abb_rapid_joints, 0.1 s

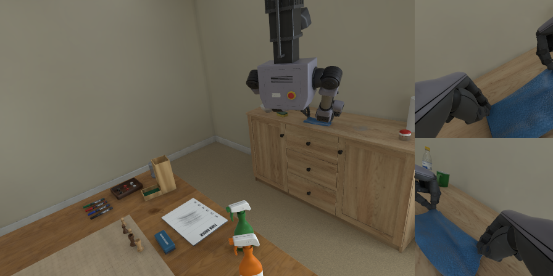R joints 29 -13 61 5 -43 1, 673 -90 892, 15 30 -94, 98 4 17, 0, tips 14 41 125, 20 47 124, 5 50 127, -12 43 55, -28 40 50. L joints 38 -8 47 27 -36 -29, 716 98 892, 23 -28 -93, -91 29 -31, 0, tips 13 -42 124, 20 -47 125, 5 -49 126, -12 -43 56, -28 -40 51. Torso joints 554. Base. Camera -1476 -556 1737, 71 59 -39, 58 -80 -16
T_ROB_R: MoveAbsJ [28.8,-12.9,61.3,4.8,-43.2,1.5], vmax, fine, tool0;
T_ROB_R: g_MoveTo 0.0;
T_ROB_R: Set_thumb [13.5,40.9,124.6];
T_ROB_R: Set_index [20.4,46.9,124.2];
T_ROB_R: Set_middle [5.0,50.0,127.0];
T_ROB_R: Set_ring [-11.8,42.8,55.4];
T_ROB_R: Set_little [-27.8,40.3,50.5];
T_ROB_L: MoveAbsJ [38.4,-7.8,46.6,27.4,-36.0,-28.5], vmax, fine, tool0;
T_ROB_L: g_MoveTo 0.0;
T_ROB_L: Set_thumb [13.0,-41.9,124.0];
T_ROB_L: Set_index [20.4,-47.5,124.6];
T_ROB_L: Set_middle [5.0,-49.5,125.7];
T_ROB_L: Set_ring [-11.8,-42.6,55.7];
T_ROB_L: Set_little [-27.7,-39.9,50.7];
Set_torso [553.9];
Set_base [0.0,0.0,0.0];

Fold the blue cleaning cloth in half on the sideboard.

T_ROB_R: MoveAbsJ [29.9,-12.8,56.4,3.3,-36.7,1.1], vmax, fine, tool0;
T_ROB_R: Set_thumb [19.1,74.6,107.3];
T_ROB_R: Set_index [19.4,33.1,117.3];
T_ROB_R: Set_middle [5.0,31.0,115.2];
T_ROB_R: Set_ring [-11.7,42.8,55.4];
T_ROB_R: Set_little [-27.5,40.1,50.7];
T_ROB_L: MoveAbsJ [40.7,-7.3,39.9,35.1,-29.5,-36.9], vmax, fine, tool0;
T_ROB_L: g_MoveTo 0.3;
T_ROB_L: Set_thumb [19.3,-73.2,107.7];
T_ROB_L: Set_index [19.7,-32.2,117.4];
T_ROB_L: Set_middle [5.0,-33.1,115.1];
T_ROB_L: Set_ring [-11.6,-42.6,55.6];
T_ROB_L: Set_little [-27.5,-39.9,50.9];
Set_base [0.2,0.0,0.0];
